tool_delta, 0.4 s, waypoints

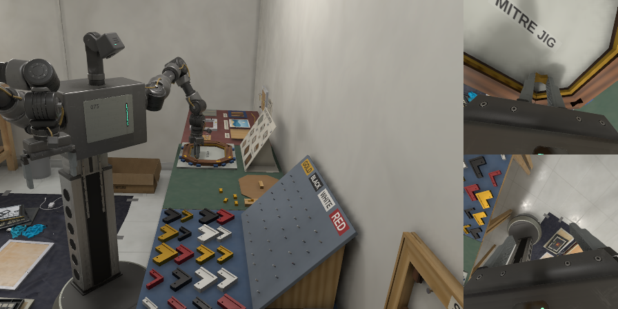R -484 471 952, 0 100 0, -67 0 -75, 110. L -167 808 2013, 0 100 0, 41 0 -91, 23. Base. Camera 1643, 2 37 93, 100 -5 0

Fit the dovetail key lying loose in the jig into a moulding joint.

R500500500 L500498491500500501497 B500500500
